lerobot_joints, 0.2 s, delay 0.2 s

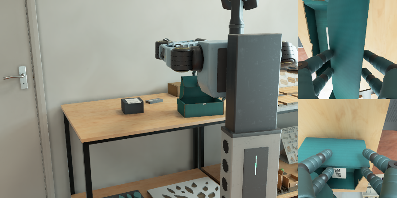R joints 63 52 -73 97 95 -69 -144, 483 -143 85, 0 47 -88, -100 -4 -2, 50, tips 19 -33 131, 19 33 131, -19 33 131, -19 -33 131. L joints 94 8 -91 70 -93 88 62, 536 -10 184, 12 1 -99, 99 -1 12, 47, tips 18 32 131, 19 -31 131, -19 -32 132, -19 32 131. Torso joints 691. Base. Camera -1297 643 545, 96 -18 -23, -19 -98 -3
{"right_j1.pos": 63.4, "right_j2.pos": 51.8, "right_j3.pos": -73.4, "right_j4.pos": 97.1, "right_j5.pos": 95.0, "right_j6.pos": -68.5, "right_j7.pos": -143.8, "right_grip.pos": 45, "right_thumb_x.pos": 18.6, "right_thumb_y.pos": -32.9, "right_thumb_z.pos": 131.2, "right_index_x.pos": 18.6, "right_index_y.pos": 33.5, "right_index_z.pos": 131.0, "right_middle_x.pos": -18.6, "right_middle_y.pos": 32.7, "right_middle_z.pos": 130.9, "right_ring_x.pos": -18.6, "right_ring_y.pos": -33.1, "right_ring_z.pos": 130.8, "left_j1.pos": 93.8, "left_j2.pos": 7.9, "left_j3.pos": -91.1, "left_j4.pos": 70.3, "left_j5.pos": -92.5, "left_j6.pos": 87.8, "left_j7.pos": 62.0, "left_grip.pos": 42, "left_thumb_x.pos": 18.3, "left_thumb_y.pos": 31.7, "left_thumb_z.pos": 131.0, "left_index_x.pos": 18.6, "left_index_y.pos": -31.3, "left_index_z.pos": 131.2, "left_middle_x.pos": -18.6, "left_middle_y.pos": -32.3, "left_middle_z.pos": 131.5, "left_ring_x.pos": -18.6, "left_ring_y.pos": 31.8, "left_ring_z.pos": 131.3, "t1.pos": 690.9, "forward.pos": 0.0, "left.pos": 0.0, "turn_left.pos": 0.0}

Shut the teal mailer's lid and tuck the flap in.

{"right_j1.pos": 63.1, "right_j2.pos": 50.4, "right_j3.pos": -74.5, "right_j4.pos": 95.6, "right_j5.pos": 93.8, "right_j6.pos": -68.8, "right_j7.pos": -143.4, "right_grip.pos": 45, "right_thumb_x.pos": 18.6, "right_thumb_y.pos": -33.1, "right_thumb_z.pos": 131.2, "right_index_x.pos": 18.6, "right_index_y.pos": 32.9, "right_index_z.pos": 131.7, "right_middle_x.pos": -18.6, "right_middle_y.pos": 31.7, "right_middle_z.pos": 132.9, "right_ring_x.pos": -18.6, "right_ring_y.pos": -34.7, "right_ring_z.pos": 132.1, "left_j1.pos": 92.8, "left_j2.pos": 8.1, "left_j3.pos": -91.5, "left_j4.pos": 70.9, "left_j5.pos": -92.5, "left_j6.pos": 87.4, "left_j7.pos": 62.4, "left_grip.pos": 41, "left_thumb_x.pos": 18.3, "left_thumb_y.pos": 30.9, "left_thumb_z.pos": 130.9, "left_index_x.pos": 18.6, "left_index_y.pos": -30.7, "left_index_z.pos": 131.1, "left_middle_x.pos": -18.6, "left_middle_y.pos": -32.3, "left_middle_z.pos": 131.7, "left_ring_x.pos": -18.6, "left_ring_y.pos": 30.5, "left_ring_z.pos": 131.3, "t1.pos": 689.7, "forward.pos": 0.1, "left.pos": 0.0, "turn_left.pos": 0.0}
